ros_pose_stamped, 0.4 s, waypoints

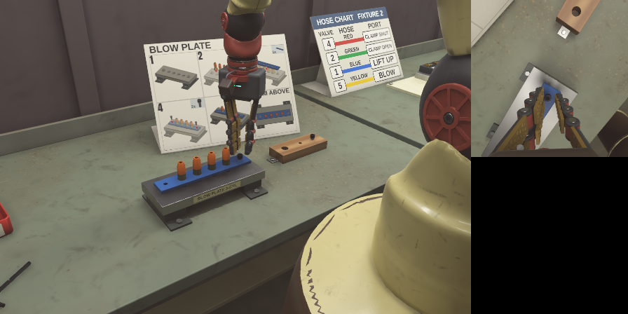R 505 -295 964, 0 0 -100, -97 -25 0, 19. Base. Camera 34 384 1392, 51 -71 -49, -81 -58 0
pose: {position: {x: 0.5052, y: -0.2950, z: 0.9640}, orientation: {x: 0.789, y: -0.614, z: 0.001, w: 0.001}}
gripper: {position: 0.0193}
base: {forward: 0.0000, left: 0.0000, turn_left: 0.000}

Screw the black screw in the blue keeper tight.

pose: {position: {x: 0.5056, y: -0.2959, z: 0.9633}, orientation: {x: 0.984, y: -0.179, z: 0.001, w: 0.001}}
